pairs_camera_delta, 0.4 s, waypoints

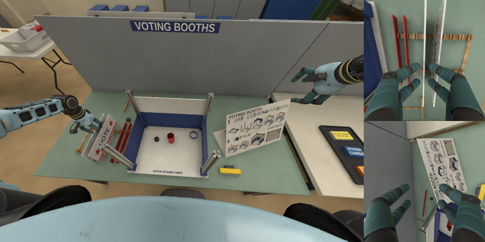R 425 -113 435, 11 4 99, -6 100 -4, 56, tips 19 -37 131, 19 36 131, -19 36 131, -19 -36 131. L -491 47 690, 0 56 83, -100 -4 3, 16, tips 19 16 131, 19 -16 131, -19 -16 131, -19 16 131. Base. Camera 778, 0 -56 -83

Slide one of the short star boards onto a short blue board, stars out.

R: position x=+0 y=+0 z=+0 rotation rx=+0.0 ry=-0.1 rz=+0.1 grip=+1 thumb thumb_x=+0 thumb_y=-1 thumb_z=+0 index index_x=+0 index_y=+0 index_z=+0 middle middle_x=+0 middle_y=+0 middle_z=+0 ring ring_x=+0 ring_y=-1 ring_z=+0 | L: position x=+1 y=+26 z=+37 rotation rx=+0.3 ry=+0.4 rz=+1.1 thumb thumb_x=+0 thumb_y=-1 thumb_z=+0 index index_x=+0 index_y=+0 index_z=+0 middle middle_x=+0 middle_y=+0 middle_z=+0 ring ring_x=+0 ring_y=+0 ring_z=+0 | base forward=+0 left=+0 turn_left=+0.0
